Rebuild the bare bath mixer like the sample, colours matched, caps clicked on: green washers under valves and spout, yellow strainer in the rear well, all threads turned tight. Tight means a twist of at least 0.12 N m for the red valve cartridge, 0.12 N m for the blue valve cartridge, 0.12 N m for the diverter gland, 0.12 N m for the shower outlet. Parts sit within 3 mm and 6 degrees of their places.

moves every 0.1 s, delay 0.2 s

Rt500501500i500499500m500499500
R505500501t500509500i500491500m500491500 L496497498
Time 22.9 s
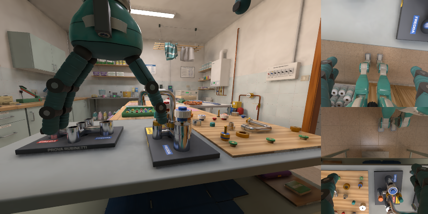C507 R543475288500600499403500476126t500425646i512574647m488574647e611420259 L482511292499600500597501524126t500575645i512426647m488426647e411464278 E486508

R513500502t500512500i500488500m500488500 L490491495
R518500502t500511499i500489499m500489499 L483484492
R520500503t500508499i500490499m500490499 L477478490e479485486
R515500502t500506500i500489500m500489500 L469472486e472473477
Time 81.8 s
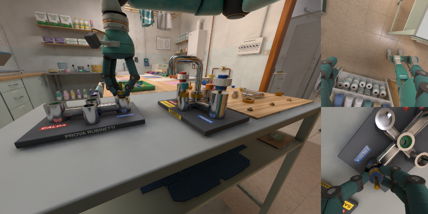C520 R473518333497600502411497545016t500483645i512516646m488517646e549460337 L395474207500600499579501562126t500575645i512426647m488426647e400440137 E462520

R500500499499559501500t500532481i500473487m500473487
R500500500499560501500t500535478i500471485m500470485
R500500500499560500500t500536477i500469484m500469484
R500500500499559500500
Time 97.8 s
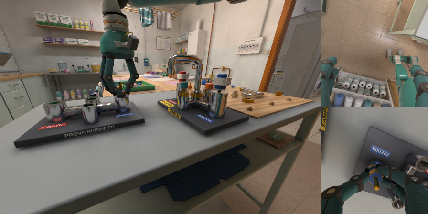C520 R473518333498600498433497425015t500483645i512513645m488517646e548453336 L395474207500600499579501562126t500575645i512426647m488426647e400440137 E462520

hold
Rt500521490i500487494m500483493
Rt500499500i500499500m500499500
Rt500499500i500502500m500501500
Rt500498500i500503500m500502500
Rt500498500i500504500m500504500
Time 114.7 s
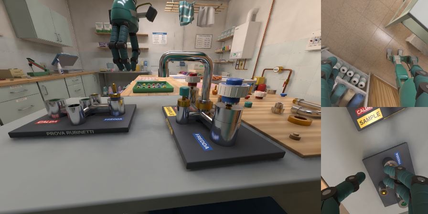C520 R481500338499600498484497401032t500475645i512524647m488523646e553448335 L395474207500600499579501562126t500575645i512426647m488426647e400440137 E462520

R562488497500460499500
R561489497500460499500
R561490497500460499500
R561496497500460498500
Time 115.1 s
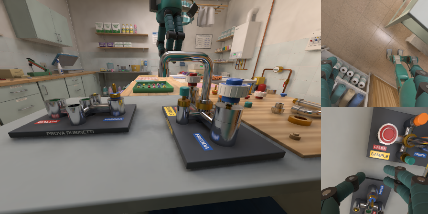C520 R509495337501600498542498409032t500475645i512524647m488523646e579445330 L395474207500600499579501562126t500575645i512426647m488426647e400440137 E462520

R561505497500460499500
R559515498500460499500
R558522498500460499500
R557525497500459499500e537497453
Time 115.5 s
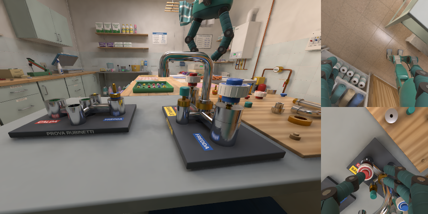C520 R535495335502600499586497449032t500475645i512524647m488523646e602444315 L395474207500600499579501562126t500575645i512426647m488426647e400440137 E462520

R557526497501459499500
R556526498501460499500
R557526498500460499500
R556525498500459499500e517501457
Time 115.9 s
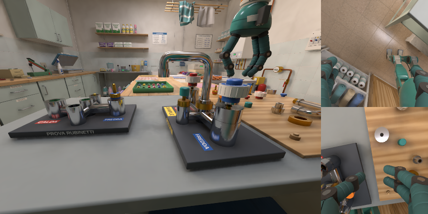C520 R561506334503600501600497507032t500475645i512524647m488523646e619442294 L395474207500600499579501562126t500575645i512426647m488426647e400440137 E462520

R553525498500459499500e513504462
R546522498500463499500e509504469
R538517498500471499500e506503477
R525510499501481499500
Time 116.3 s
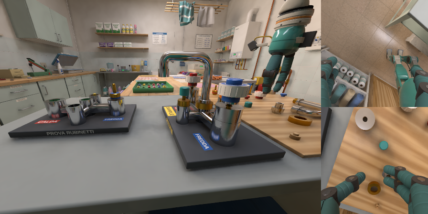C520 R584517333502600502578497562032t500475645i512524647m488523646e626442276 L395474207500600499579501562126t500575645i512426647m488426647e400439137 E462520

R510505499
R502501500500498500500
hold
hold
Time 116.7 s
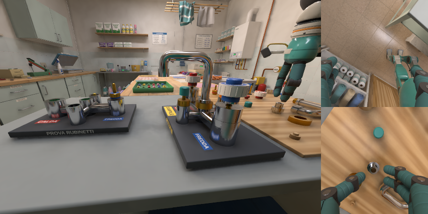C520 R593521333502600503562496578032t500475645i512524647m488523646e628443269 L395474207500600499579501562126t500575645i512426647m488426647e400440137 E462520

R498506500
R497513499
R498518499
R499519500
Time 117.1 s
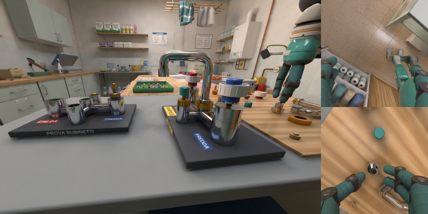C520 R592523333502600503562497578032t500475645i512524647m488523646e628443269 L395474207500600499579501562126t500575645i512426647m488426647e400440137 E462520

R499515500
R499510500
R500505500
hold
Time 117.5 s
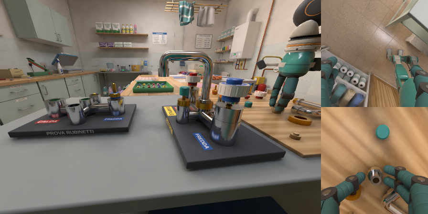C520 R592530332502600503562497578032t500475645i512524647m488523646e627442272 L395474207500600499579501562126t500575645i512426647m488426647e400440137 E462520

hold
Rt500504500i500496500m500496500
Rt500505500i500495500
Rt500505500i500495500m500496500
Rt500505500i500495500m500495500
Rt500505500i500495500
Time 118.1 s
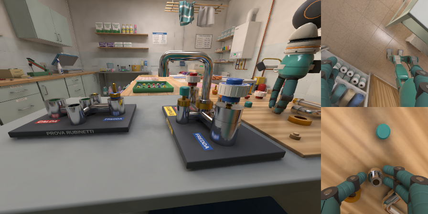C520 R592531332502600503562497578026t500478645i512521647m488521646e627442273 L395474207500600499579501562126t500575645i512426647m488426647e400440137 E462520

Rt500499500i500495500m500501500
Rt500499500i500498500m500501500
Rt500509497i500495498m500493498
Rt500517494i500491496m500487496
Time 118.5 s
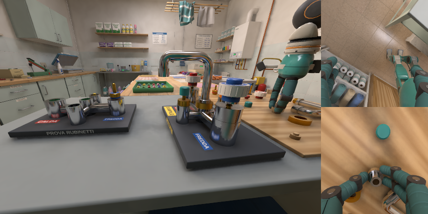C520 R592530332502600503562497578021t500481646i512517647m488520647e627442273 L395474207500600499579501562126t500575645i512426647m488426647e400440137 E462520

Rt500512496i500494498m500491498
R500499500t500512495i500493497m500490497
R500493500t500514494i500491496m500488496e502503497
R498486500t500515494i500490496m500487495e502503495
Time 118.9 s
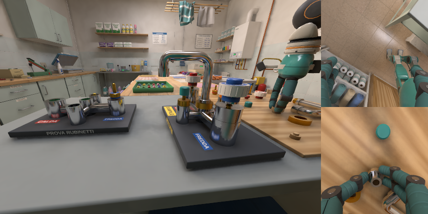C520 R592531332502600503562497578018t500482645i512515646m488519647e627442273 L395474207500600499579501562126t500575645i512426647m488426647e400440137 E462520

R490478500e500500498
R479471501500499500500t500515494i500489496m500486495e499499504
R463468503500495500500t500518492i500488495m500485494e496500517
R449470503500490500500t500520491i500486495m500483494e492501531
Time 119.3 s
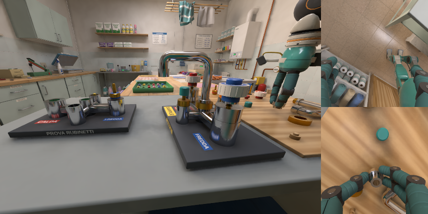C520 R590525332502600503562497578017t500483645i512515646m488519647e628443271 L395474207500600499579501562126t500575645i512426647m488426647e400440137 E462520

R442473503500484500500i500485494m500482493e488502540
R441473504500480500500e483501545
R441474504499478500500e478501549
R442474504499478500500e472501550
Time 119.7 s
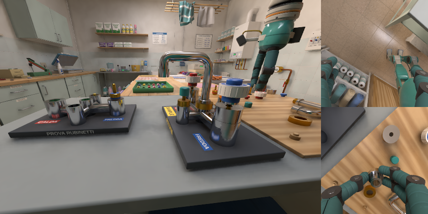C520 R570512334502600504550496587017t500483645i512515646m488519647e625443283 L395474207500600499579501562126t500575645i512426647m488426647e400440137 E462520

R442473504500478500500
R441475504500478500500
R439480503500478501500
R439487504500478501500
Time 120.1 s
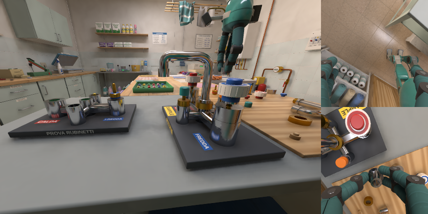C520 R545500336501600504518496598017t500483645i512515646m488518647e613443304 L395474207500600499579501562126t500575645i512426647m488426647e400440137 E462520

R438499504500478500500
R438511504500478500500e444503533
R438517504500478500500e444504527
R438517504500478501500
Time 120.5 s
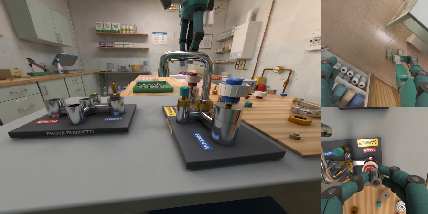C520 R518494337500600503485497599017t500483645i512515646m488518647e591444323 L395474207500600499579501562126t500575645i512426647m488426647e400440137 E462520

R439517504500478501500
R439517505501479501500
R438518504501479501500
R439518504501478500500
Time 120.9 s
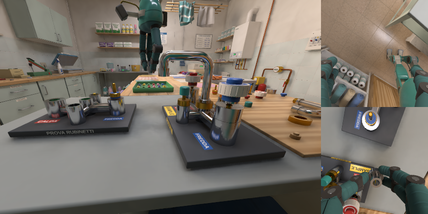C520 R491502339499600502453497588017t500483645i512515646m488518647e566447334 L395474207500600499579501562126t500575645i512426647m488426647e400440137 E462520

R444516504501478500500
R450514504500479501500e452509494
R461511503500482501500
R472508502501487501500
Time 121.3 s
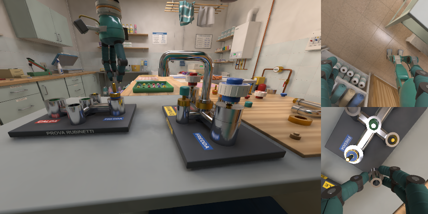C520 R464509341498600502427497568017t500483645i512515646m488518647e540453335 L395474207500600499579501562126t500575645i512426647m488426647e400440137 E462520

R486505502501493500500
R496501501
hold
Ri500486495
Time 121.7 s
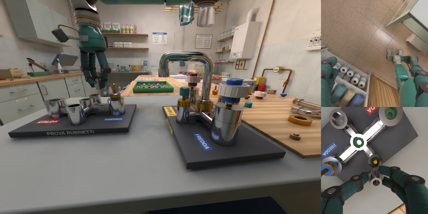C520 R451514342498600502415497552017t500483645i512515646m488518647e527456332 L395474207500600499579501562126t500575645i512426647m488426647e400440137 E462520

R499500499500499501500
R496502494501490501500
R494505489502482501500
R494506490502485501500
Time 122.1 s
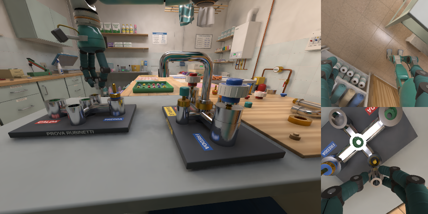C520 R451513342497600502414496551017t500483645i512515646m488518647e527456333 L395474207500600499579501562126t500575645i512426647m488426647e400440137 E462520

R497505494501491500500
R499505498
R500506499
R500506500
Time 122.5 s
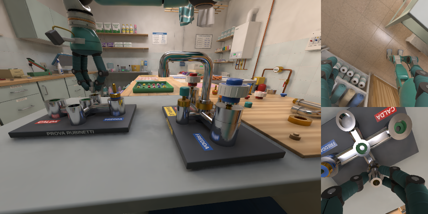C520 R449515338495600504406494533017t500483645i512515646m488518647e526457332 L395474207500600499579501562126t500575645i512426647m488426647e400440137 E462520

R500505500499504500500
R499503500499524500500
R499502500500545500500
R499502500500555500500
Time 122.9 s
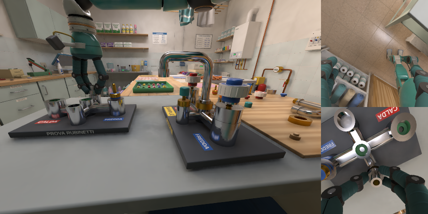C520 R449518338496600503406495534017t500483645i512515646m488518647e526458332 L395474207500600499579501562126t500575645i512426647m488426647e400440137 E462520

R499502500500558500500
R499502500499558500500e493495497
R500502501499558500500
R500502501500558500500
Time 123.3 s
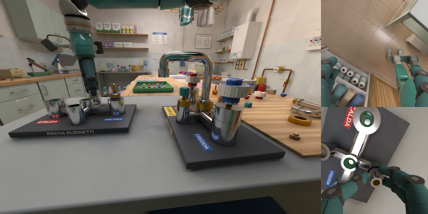C520 R448518338498600505445495583017t500483645i512515646m488518646e524458332 L395474207500600499579501562126t500575645i512426647m488426647e400440137 E462520

R500502501500558500500
R500502501499558500500
R501502501499559500500
R501502501499559500500
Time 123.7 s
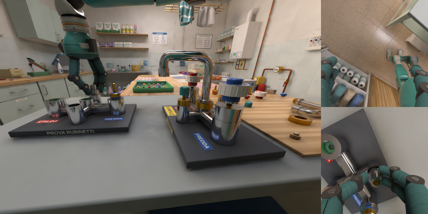C520 R448518338503600505538495592017t500483645i512515646m488518646e521456330 L395474207500600499579501562126t500575645i512426647m488426647e400440137 E462520

R501502500499558500500
R502502500499558500500
R502502500499558499500e500496499
R502502500499558499500
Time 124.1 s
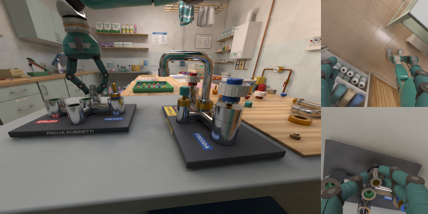C520 R448518339505600500595496530017t500483645i512515646m488518646e519456330 L395474207500600499579501562126t500575645i512426647m488426647e400440137 E462520

R502502499500558500500
R502502499500558500500
R502501499499558500500
R501501499499558500500
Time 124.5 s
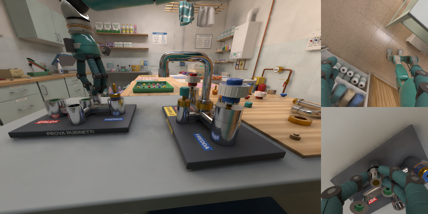C520 R448518339503600497585496447017t500483645i512515646m488518646e520454330 L395474207500600499579501562126t500575645i512426647m488426647e400440137 E462520

R501502498499558500500
R501501498499557500500e507492501
R501501498499557500500
R500501498499558500500
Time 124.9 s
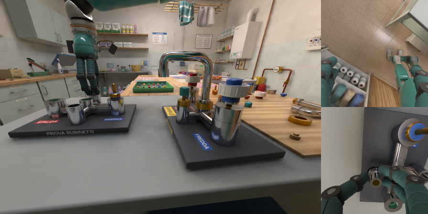C520 R449518339500600495514496401017t500483645i512514646m488518646e523453330 L395474207500600499579501562126t500575645i512426647m488426647e400440137 E462520

R500501498500558501500
R500501498500557501500
R500501498499553500500
R499501499499534500500
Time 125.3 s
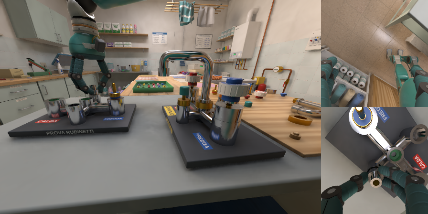C520 R449518338496600498434496425017t500483645i512515646m488518646e525449331 L395474207500600499579501562126t500575645i512426647m488426647e400440137 E462520

hold
hold
R500501500500500500500
hold
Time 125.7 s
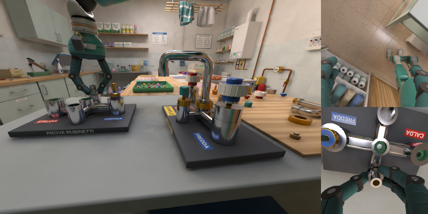C520 R449518338495600500405495468017t500483645i512515646m488518646e525447330 L395474207500600499579501562126t500575645i512426647m488426647e400440137 E462520

hold
Rt500515494i500490496m500486495
Rt500505498i500497499m500495499
Rt500499500i500501500m500501500
Rt500498500i500502500m500502500
Rt500497500i500503500m500503500
R500501500t500496500i500504500m500504500
Rt500496500i500506500m500504500
Rm500501500
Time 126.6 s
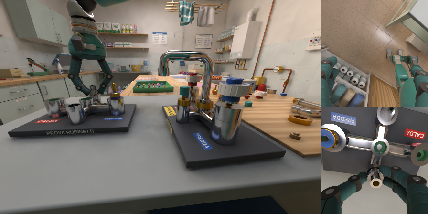C520 R449518338495600500405495468023t500479645i512517646m488521647e525447330 L395474207500600499579501562126t500575645i512426647m488426647e400440137 E462520

hold
hold
R500500500500496500500
R500500501500476500500
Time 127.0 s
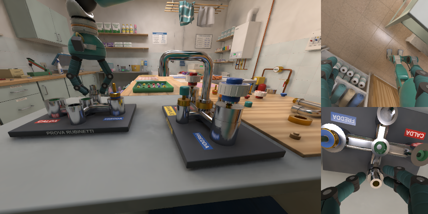C520 R449518338495600500405495468030t500476645i512522646m488523647e525447330 L395474207500600499579501562126t500575645i512426647m488426647e400440137 E462520

R499500501500454499500i500501500
R499500501501444499500e495507500
R499500501501442499500
R499500500501442499500
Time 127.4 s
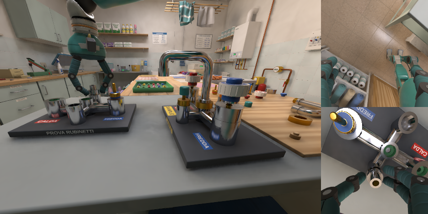C520 R449518338496600498430496429030t500476645i512523646m488523647e525449331 L395474207500600499579501562126t500575645i512426647m488426647e400440137 E462520

R499501500501442499500
R499500500501442499500
R499500500501442500500
R499500500501442500500e496502499
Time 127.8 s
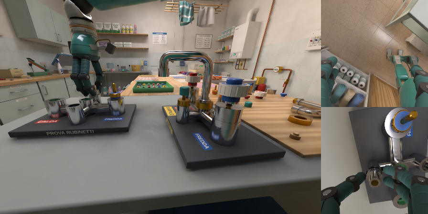C520 R449518338500600497499497400030t500476645i512524646m488523647e523452330 L395474207500600499579501562126t500575645i512426647m488426647e400440137 E462520

R500500500501441500500
R500500499500441500500
R499500499500442500500
R499500499501442500500
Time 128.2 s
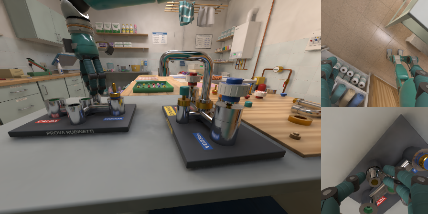C520 R448518338503600498583497444030t500476645i512524646m488523647e521454330 L395474207500600499579501562126t500575645i512426647m488426647e400440137 E462520

R500500499501442500500
R500500499501442500500
R500500499501442500500e502500501
R501500500500442499500
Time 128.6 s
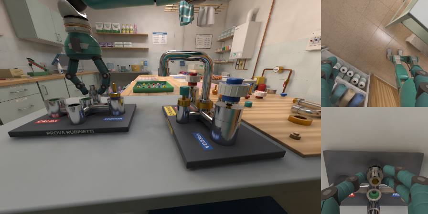C520 R448518338503600501596497528030t500476645i512524646m488523647e521455330 L395474207500600499579501562126t500575645i512426647m488426647e400440137 E462520

R501500500500442499500
R501501500500442500500
R501500500500442500500
R501500500501442500500
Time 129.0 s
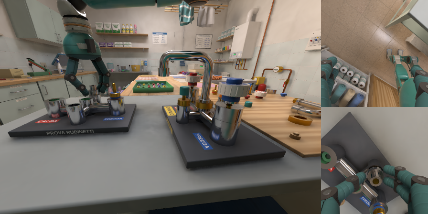C520 R448518338502600503540496592030t500476645i512524646m488523647e522456331 L395474207500600499579501562126t500575645i512426647m488426647e400440137 E462520

R501500500501442500500e505500502
R501500500500442500500
R501500500500442500500
R501500501500442500500
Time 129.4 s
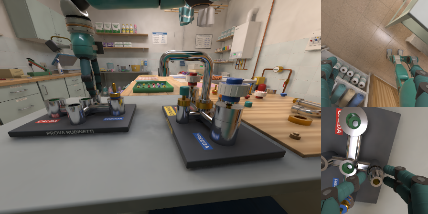C520 R449518338499600504455496589030t500476645i512524646m488523647e524457332 L395474207500600499579501562126t500575645i512426647m488426647e400440137 E462520

R500500501500446500500
R500500501500466500500
hold
R500500500501498500500
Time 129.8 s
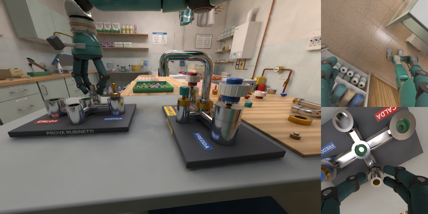C520 R449518338497600501405497530030t500476645i512524646m488523647e525459333 L395474207500600499579501562126t500575645i512426647m488426647e400440137 E462520

hold
R500500500500500500500
Rt500504500i500497500m500496500
R500500500t500505500i500496500m500495500
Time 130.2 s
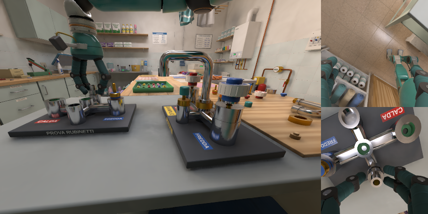C520 R449518338497600502403496525030t500476645i512524646m488523647e526459333 L395474207500600499579501562126t500575645i512426647m488426647e400440137 E462520

Ri500496500m500495500
Rt500505500i500496500m500495500
Rt500500501i500496500m500499500
Rt500499500i500496500
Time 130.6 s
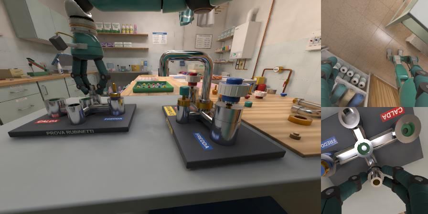C520 R449518338497600501403496525022t500480646i512519646m488519647e526459333 L395474207500600499579501562126t500575645i512426647m488426647e400440137 E462520

Rt500508497i500496499m500493498
Rt500524489i500485494m500481493
Rt500535480i500475488m500471487
Ri500475488m500472486
R500499500500504500500t500528485i500479491m500475489
R500499500500525500500t500527486i500480492
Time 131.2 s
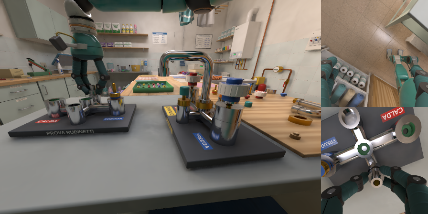C520 R449518338497600501403497525017t500483645i512516646m488518647e525459333 L395474207500600499579501562126t500575645i512426647m488426647e400440137 E462520

R499499500499547500500
R499499499499556500500e497493498
R500499499500558500500
R500499500500559500500
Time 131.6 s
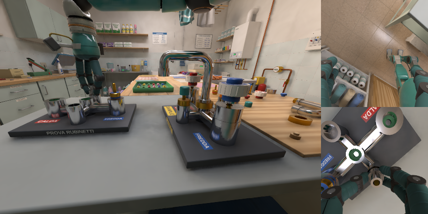C520 R449518338497600502425497566017t500483645i512516646m488518647e525459332 L395474207500600499579501562126t500575645i512426647m488426647e400440137 E462520

R500499500499559500500t500529484i500479490m500474488
R500500500499559500500t500532481i500476488m500471486
R500500500499559500500t500535479i500473487m500468484
R500499500499559500500t500536477i500472486m500467483
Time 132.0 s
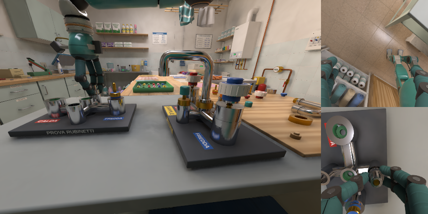C520 R448518338500600504493496600017t500483645i512516646m488518647e523457332 L395474207500600499579501562126t500575645i512426647m488426647e400440137 E462520

R500499500499559500500
R500500500500559500500e496495497
R500499499500559500500
R500499499499559500500
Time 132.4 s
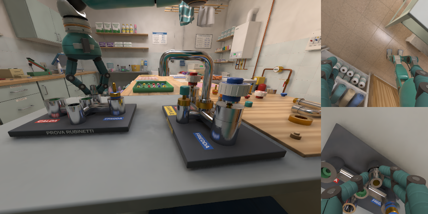C520 R448518338503600502580497560016t500484645i512515646m488518647e521456330 L395474207500600499579501562126t500575645i512426647m488426647e400440137 E462520

R500499499499559501500
R501499499499559501500
R500500499499559501500
R500499499499559500500e501493499
